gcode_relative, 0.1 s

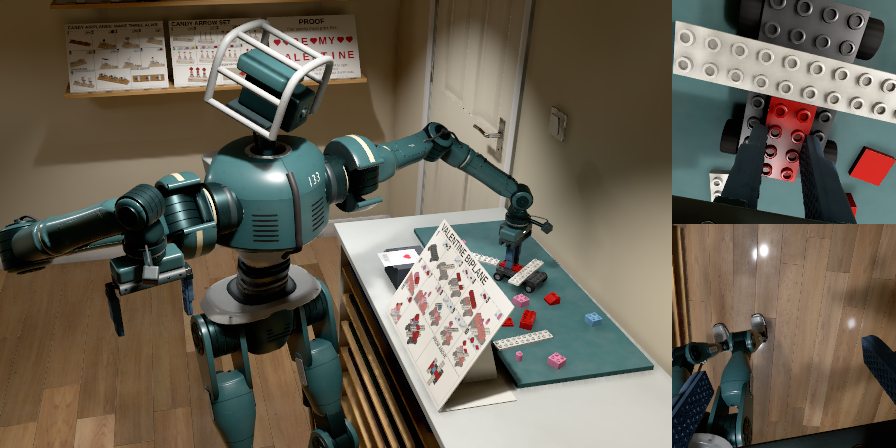R 330 -385 415, 0 1 -100, -2 -100 -1, 110. L 95 738 65, 1 0 -100, 31 -95 0, 25. Base. Camera 1366 -686 1136, -75 48 -46, 53 85 1

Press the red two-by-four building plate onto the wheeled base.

T2 G91 G1 X0.7 Y0.2 Z1.9 A0.0 B0.0 C0.0 S14.7
